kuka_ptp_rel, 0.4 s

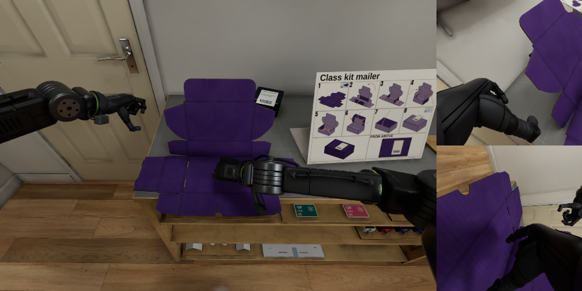R joints 71 35 -94 118 29 -48 2, 480 17 42, 62 -3 -78, 5 100 0, 54, tips 14 -9 103, 21 79 107, 5 36 62, -8 33 56, -18 32 50. L joints 109 74 -115 106 87 -28 15, 566 298 165, 23 -21 -95, -89 34 -30, 28, tips 38 -8 96, 14 -62 91, 5 -35 64, -8 -33 56, -18 -32 51. Torso joints 677. Base. Head 6 46. Camera 133 10 528, 69 7 -72, 11 -99 0

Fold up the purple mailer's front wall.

R: PTP_REL {A1 9.80, A2 -2.19, A3 -2.79, A4 -12.32, A5 36.81, A6 5.19, A7 -18.69}
R: GRIP(60.4)
R: SET_thumb({thumb_x 1.1, thumb_y -0.2, thumb_z -0.1})
R: SET_index({index_x -5.3, index_y 4.9, index_z -1.6})
L: PTP_REL {A1 -0.92, A2 7.27, A3 0.80, A4 6.70, A5 1.48, A6 1.07, A7 -5.62}
L: GRIP(21.5)
L: SET_thumb({thumb_x -6.0, thumb_y -2.7, thumb_z -1.6})
